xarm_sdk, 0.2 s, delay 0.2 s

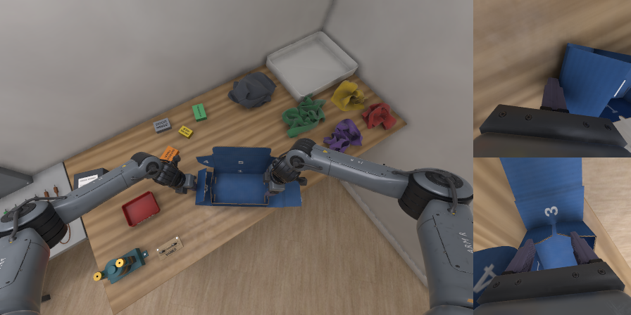R 420 -130 82, 1 14 -99, -100 3 -1, 71. L 419 182 27, -1 -31 -95, -2 -95 31, 0. Base. Head 0 69. Camera 217 0 900, 36 0 -93, 0 -100 0
right.set_servo_cartesian([419.7, -130.5, 82.0, -179.6, 8.0, -91.6])
right.set_gripper_position(641)
left.set_servo_cartesian([419.3, 181.9, 27.3, 161.9, -0.1, -1.4])
left.set_gripper_position(0)
base.move(0.0, 0.0, 0.0)
head.move(0.0, 68.7)

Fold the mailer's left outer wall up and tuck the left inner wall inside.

right.set_servo_cartesian([414.0, -132.0, 69.7, -180.2, 7.8, -91.7])
right.set_gripper_position(647)
left.set_servo_cartesian([415.8, 161.6, 50.0, 150.0, -5.0, -1.6])
